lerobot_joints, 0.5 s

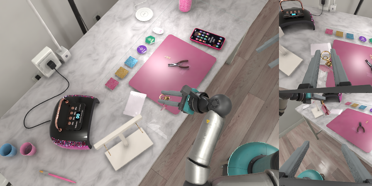R joints 70 48 -33 113 -69 79 8, 378 -45 242, 15 83 -54, 87 -37 -32, 80. L joints 75 67 -51 124 43 -100 -101, 477 338 190, 72 39 -57, 57 -80 17, 24. Torso joints 42. Camera 192 548 988, 40 -16 -90, -54 -84 -8
{"right_j1.pos": 70.5, "right_j2.pos": 48.1, "right_j3.pos": -32.7, "right_j4.pos": 113.0, "right_j5.pos": -69.0, "right_j6.pos": 78.8, "right_j7.pos": 8.1, "right_grip.pos": 100, "left_j1.pos": 74.9, "left_j2.pos": 66.6, "left_j3.pos": -50.9, "left_j4.pos": 123.7, "left_j5.pos": 42.9, "left_j6.pos": -99.9, "left_j7.pos": -100.6, "left_grip.pos": 30, "t1.pos": 41.8}

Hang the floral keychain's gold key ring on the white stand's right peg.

{"right_j1.pos": 70.5, "right_j2.pos": 48.2, "right_j3.pos": -32.7, "right_j4.pos": 113.0, "right_j5.pos": -69.1, "right_j6.pos": 78.8, "right_j7.pos": 8.2, "right_grip.pos": 100, "left_j1.pos": 65.9, "left_j2.pos": 97.4, "left_j3.pos": -50.1, "left_j4.pos": 140.4, "left_j5.pos": 37.3, "left_j6.pos": -69.6, "left_j7.pos": -97.5, "left_grip.pos": 27, "t1.pos": 41.8}
